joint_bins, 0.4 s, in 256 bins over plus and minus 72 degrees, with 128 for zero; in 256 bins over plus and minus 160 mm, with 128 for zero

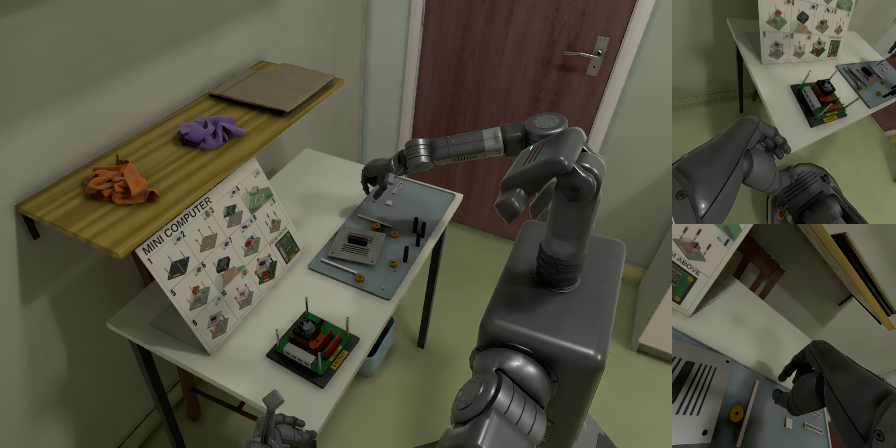R joints 113 76 -122 101 53 -42 51, 538 -451 112, 15 -9 -99, 98 -12 16, 4, tips 15 33 124, 16 60 126, 6 43 74, -10 40 66, -21 39 59. L joints 36 88 -50 118 119 -47 22, 332 254 96, -42 -66 -63, -90 23 37, 20, tips 15 -29 124, 21 -64 125, 4 -64 125, -12 -65 122, -27 -67 109. Torso joints 248. Base. Camera 43 653 990, 37 -67 -64, -87 -49 0

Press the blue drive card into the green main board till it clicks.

121 125 128 97 158 148 91 11 128 128 128 128 128 128 128 128 128 128 128 128 128 128 128 128 128 128 128 128 128 128 52 128 128 128 128 128 128 128 128 128 128 128 128 128 128 128 128 128 128 128
